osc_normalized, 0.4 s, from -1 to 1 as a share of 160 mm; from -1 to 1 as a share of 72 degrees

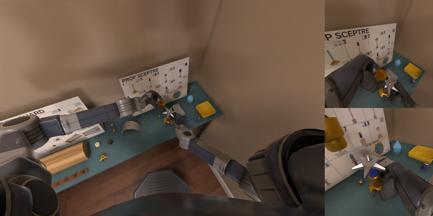R 474 -100 826, 44 55 -71, 78 -63 0, 25, tips 15 19 124, 15 75 125, 7 44 74, -10 40 66, -21 39 60. L 494 -50 998, -4 -66 -75, -100 7 0, 21, tips 15 -22 124, 15 -70 125, 6 -45 63, -10 -42 56, -22 -42 51. Base. Camera 102 -9 1572, 53 -7 -85, -12 -99 0

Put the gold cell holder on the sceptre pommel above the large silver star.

[0.003, 0.001, -0.068, 0.000, 0.000, 0.000, 0.47, 0.000, 0.000, 0.000, 0.000, 0.000, 0.000, 0.000, 0.000, 0.000, 0.000, 0.000, 0.000, 0.000, 0.000, 0.000, 0.000, 0.000, 0.000, 0.000, 0.000, 0.000, 0.88, 0.000, 0.000, 0.000, 0.000, 0.000, 0.000, 0.000, 0.000, 0.000, 0.000, 0.000, 0.000, 0.000, 0.000, 0.000, 0.000, 0.000, 0.000]
